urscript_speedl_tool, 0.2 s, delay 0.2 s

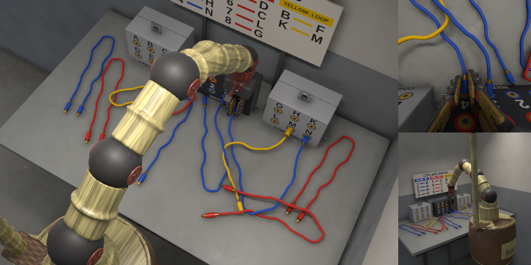R 155 1389 883, -1 100 -2, -88 0 47, 15. Base. Camera 1450, 2 87 50, 100 -2 0

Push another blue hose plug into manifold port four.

speedl(in_tool([-0.052, -0.005, -0.010, 0.00, 0.00, 0.00]), a=5)
rq_move(255)
set_base([0.000, 0.000, 0.00])
